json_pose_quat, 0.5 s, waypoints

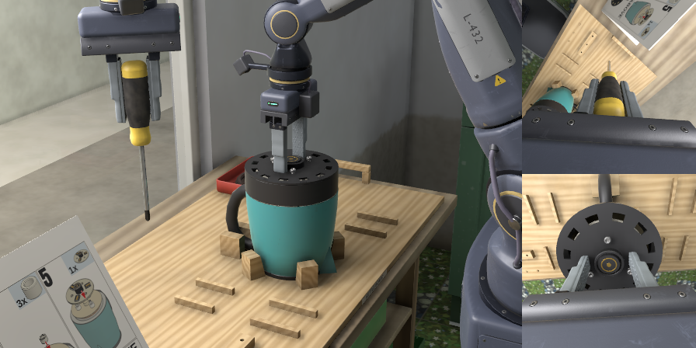R 490 -9 203, 0 0 -100, 0 -100 0, 56. L 518 336 378, -1 0 -100, 82 57 -1, 29. Base. Camera -36 1041 652, 45 -81 -38, -88 -48 -2
{"right": {"position": [0.490, -0.009, 0.203], "rotation": [0.001, -1.000, 0.000, 0.000], "gripper": 0.056}, "left": {"position": [0.518, 0.336, 0.378], "rotation": [0.007, -0.463, -0.886, 0.001], "gripper": 0.029}, "base": [0.000, 0.000, 0.000]}

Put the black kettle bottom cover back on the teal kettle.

{"right": {"position": [0.484, -0.038, 0.252], "rotation": [0.000, -1.000, 0.023, 0.000]}, "left": {"position": [0.518, 0.336, 0.379], "gripper": 0.000}}
